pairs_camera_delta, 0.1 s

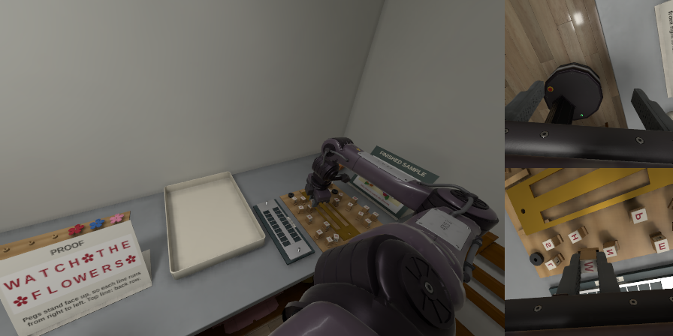R 249 137 774, 5 66 75, 14 74 -66, 19. L -471 324 189, 0 82 57, -1 -57 82, 110. Base. Camera 667, 0 -82 -58

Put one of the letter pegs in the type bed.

R: position x=-48 y=-7 z=+7 rotation rx=+8.8 ry=+11.1 rz=+14.1 grip=-19 | L: position x=+0 y=+0 z=+0 | base forward=+0 left=+0 turn_left=+0.0
